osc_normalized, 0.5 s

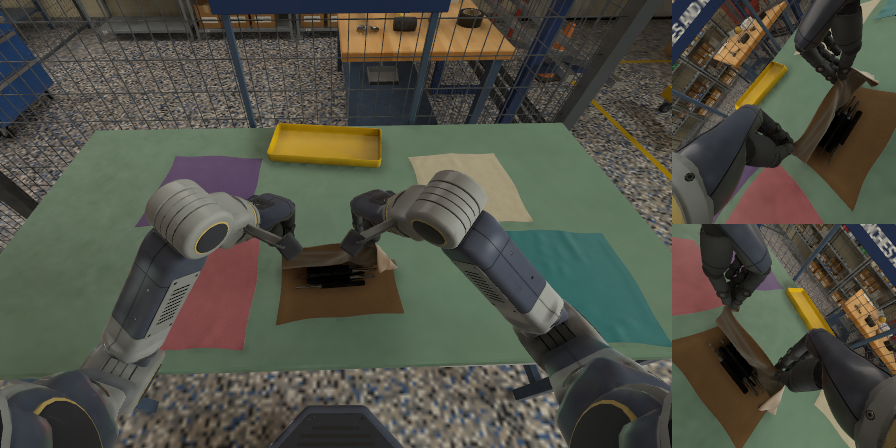R 428 -54 996, 4 2 -100, 89 45 4, 0, tips 15 40 125, 21 50 126, 2 47 125, -13 47 122, -28 49 109. L 420 96 996, 4 -2 -100, -92 39 -5, 0, tips 17 -45 123, 21 -54 127, 6 -41 123, -13 -47 122, -28 -49 109. Base. Head 0 52. Camera 108 0 1453, 61 0 -79, 0 -100 0

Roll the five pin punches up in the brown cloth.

[0.263, 0.020, -0.018, -0.008, 0.010, 0.002, 0.99, 0.000, 0.000, 0.000, 0.000, 0.000, 0.000, 0.000, 0.000, 0.000, 0.000, 0.000, 0.000, 0.000, 0.000, 0.000, 0.265, 0.020, -0.018, -0.002, 0.015, -0.001, 1.00, 0.000, 0.000, 0.000, 0.000, 0.000, 0.000, 0.000, 0.000, 0.000, 0.000, 0.000, 0.000, 0.000, 0.000, 0.000, 0.000, 0.000, 0.000, 0.000, 0.000]
